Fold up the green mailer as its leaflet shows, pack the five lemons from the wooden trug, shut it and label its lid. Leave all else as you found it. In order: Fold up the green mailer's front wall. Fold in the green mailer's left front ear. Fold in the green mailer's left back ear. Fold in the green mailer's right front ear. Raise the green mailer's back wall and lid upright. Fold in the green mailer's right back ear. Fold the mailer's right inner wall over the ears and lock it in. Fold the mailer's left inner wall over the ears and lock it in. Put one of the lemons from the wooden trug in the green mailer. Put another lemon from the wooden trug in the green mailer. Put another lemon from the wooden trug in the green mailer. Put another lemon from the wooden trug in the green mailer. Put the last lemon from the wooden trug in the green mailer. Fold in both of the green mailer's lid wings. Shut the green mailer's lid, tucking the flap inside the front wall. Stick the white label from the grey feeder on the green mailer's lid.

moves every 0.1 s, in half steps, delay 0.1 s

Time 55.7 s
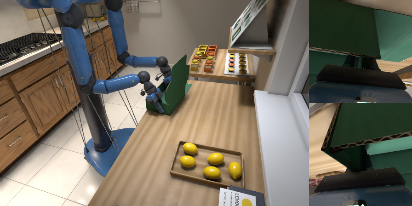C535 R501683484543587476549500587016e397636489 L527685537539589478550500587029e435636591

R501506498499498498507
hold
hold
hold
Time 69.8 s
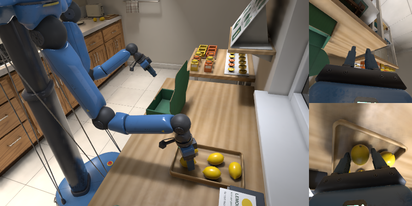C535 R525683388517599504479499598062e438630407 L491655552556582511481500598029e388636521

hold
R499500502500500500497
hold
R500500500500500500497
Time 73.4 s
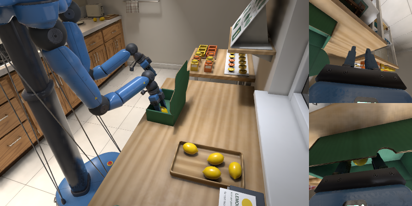C535 R501684483531594487539500592060e426632434 L491655552556582511481500598029e388636521

R500500500
hold
hold
hold
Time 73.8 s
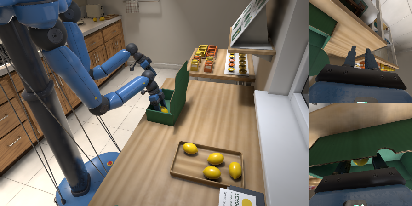C535 R501684483531594487539500592060e426632434 L491655552556582511481500598029e388636521

hold
hold
R498498501
hold
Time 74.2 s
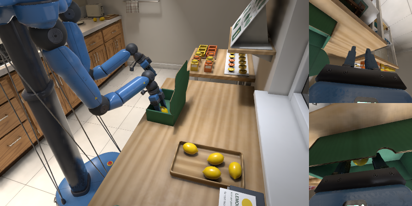C535 R501684483531594487539500592060e426632434 L491655552556582511481500598029e388636521

hold
hold
R494448500
R485402500500498500500
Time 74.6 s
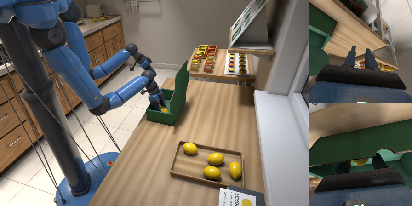C535 R500679483531594487539500592060e426632434 L491655552556582511481500598029e388636521

R474404487502496501500
R461424467504494501503
R447442441508492502500
R441456418510490503504
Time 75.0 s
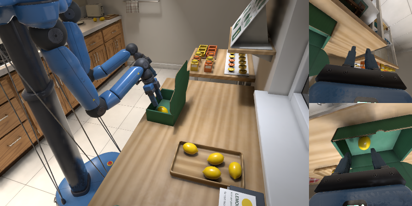C535 R492661476531595492535496594060e421634428 L491655552556582511481500598029e388636521

R454468401509488504500
R478476389511488505500
R504482381513486506500
R527488381514484504505
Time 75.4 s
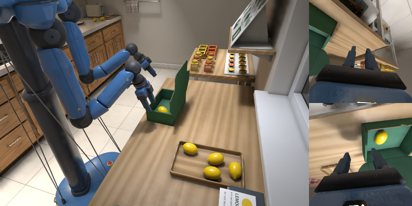C535 R487655452529596504525488596064e408636415 L491655552556582511481500598029e388636521

R545494384514482504500
R557498387514482504500
R571502395514484504500
R585508405512486503500
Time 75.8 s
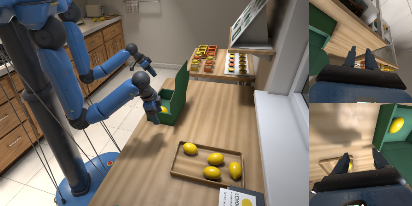C535 R496654431525595518514478597069e410636415 L491655552556582511481500598029e388636521

R597512416512486503500
R607516425512486503500
R612518435510488503500
R609518448506492502500
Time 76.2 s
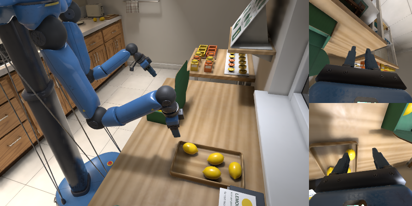C535 R521658411519593530503468595069e437631409 L491655552556582511481500598029e388636521

R568510470502496501500
R521502489
hold
hold
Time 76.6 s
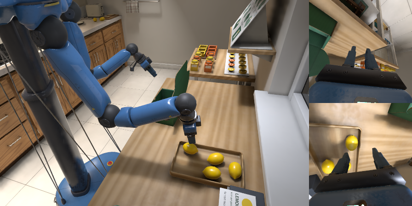C535 R530660408518593532502467595069e445628406 L491655552556582511481500598029e388636521

hold
hold
R504502499
hold
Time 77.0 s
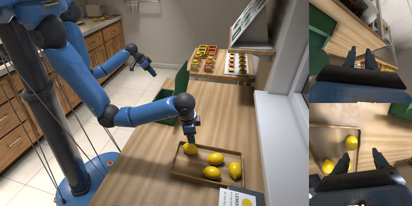C535 R530660407518593532502468595069e445628406 L491655552556582511481500598029e388636521

hold
hold
R502534499500506500500
R507570496500512500500
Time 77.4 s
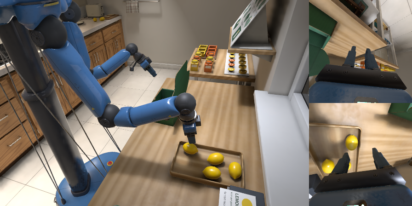C535 R531663407519593531503468595069e444628407 L491655552556582511481500598029e388636521

R505578497500510500500
R502570499500504500497
R500556500500502500497
R498540499501500498497
